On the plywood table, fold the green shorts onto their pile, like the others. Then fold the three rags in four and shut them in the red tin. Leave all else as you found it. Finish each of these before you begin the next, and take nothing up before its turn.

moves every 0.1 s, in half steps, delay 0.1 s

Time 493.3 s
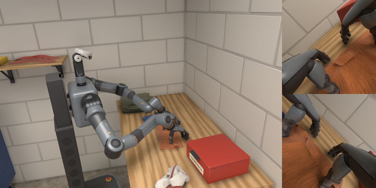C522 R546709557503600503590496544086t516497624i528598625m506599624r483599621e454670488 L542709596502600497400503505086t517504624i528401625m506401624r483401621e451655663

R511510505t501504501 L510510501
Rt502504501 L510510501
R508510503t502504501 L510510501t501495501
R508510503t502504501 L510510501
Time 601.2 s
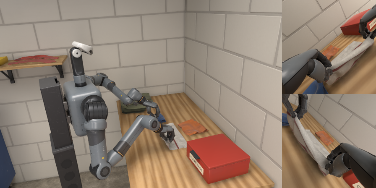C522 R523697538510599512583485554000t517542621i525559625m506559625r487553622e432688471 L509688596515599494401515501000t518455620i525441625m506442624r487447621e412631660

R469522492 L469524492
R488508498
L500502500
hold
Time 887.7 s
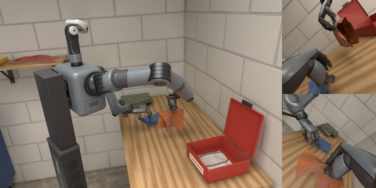C522 R539660566499600500474500596003t516530623i524548624m506549625r487549621e515571475 L499687590542590509412543480025t517474623i525433624m506433624r486433621e413614648

hold
hold
hold
hold
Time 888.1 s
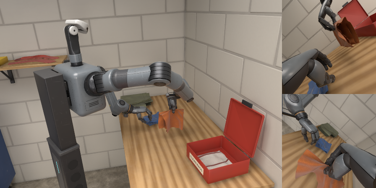C522 R539660566499600500474500596003t516530623i524548624m506549625r487549621e515571475 L499687590542590509412543480025t517474623i525433624m506433624r486433621e413614648

Re499512492
Re498524486
R500500498e498528484
Re498528484
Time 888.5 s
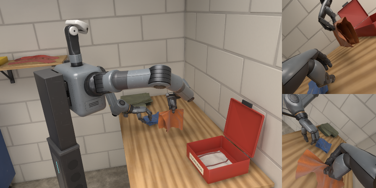C522 R539660566499600500474500597003t516530623i524548624m506549625r487549621e514575473 L499687590541591509412543480025t517474623i525433624m506433624r486433621e413614648

Re498528486
Re498528488
Re499530490
Re499532490
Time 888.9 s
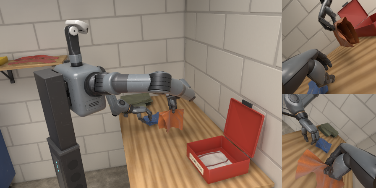C522 R539660566499600500474500596003t516530623i524548624m506549625r487549621e514581470 L499687590542590509412543480025t517474623i525433624m506433624r486433621e413614648

Re496532486
Re496534488
Re494538489 Le500502500
Re495538491 L500498500e500496500
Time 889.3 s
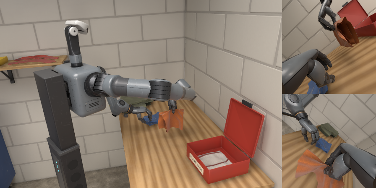C522 R539660566499600500474500596003t516530623i524548624m506549625r487549621e513588468 L499687590542590509412543480025t517474623i525433624m506433624r486433621e413614648

Re495540493 Le502496500
R500498500500500498500e493542493
Re491546493
Re492552499
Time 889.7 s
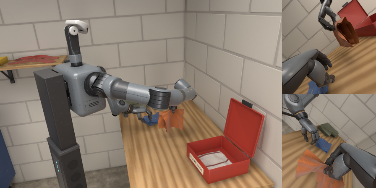C522 R539660566500600500474500596003t516530623i524548624m506549625r487549621e512598466 L499687590542590509412543480025t517474623i525433624m506433624r486433621e413614648

Re490554499
R502498498500502500500e490546499
R509494489500510500500e488520489
R513490480498518500500
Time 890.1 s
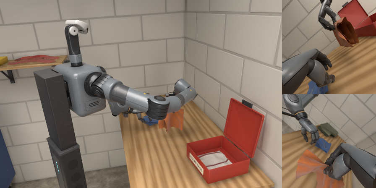C522 R540659565500600500477500597003t516530623i524548624m506549625r487549621e509606465 L499687590541591509412543480025t517474623i525433624m506433624r486433621e413614648

R515486476498520500500
R513486478500520500500
R513488478498520500500
R515488480498520500500
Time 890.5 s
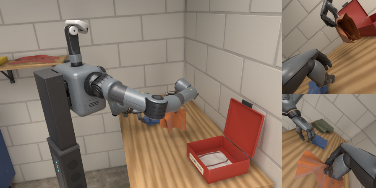C522 R543657560499600499492501600003t515530623i524548624m506549625r487549621e507601461 L499687590542590509412543480025t517474623i525433624m506433624r486433621e413614648

R515488478498520500500
R515488478500520500500
R515488476500520500500
R515488476498520500500
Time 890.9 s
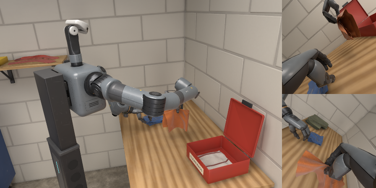C522 R546654555499600499507502600003t515530623i524548624m506549625r487549621e505596457 L499687590542590509412543480025t517474623i525433624m506433624r486433621e413614648

R515490476498520500500
R515488478498520500500
R515488476498520500500
R515488478498520500500
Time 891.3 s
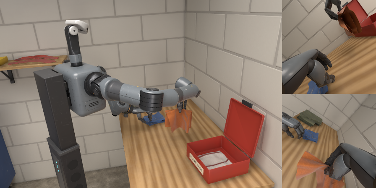C522 R550652550498600497522503598003t514530623i524548624m506549625r487549622e503589453 L499687590542591509412543480025t517474623i525433624m506433624r486433621e413614648

R515488476500522500500
R517488474500522500500
R518494469498522500500
R520498467498522500500
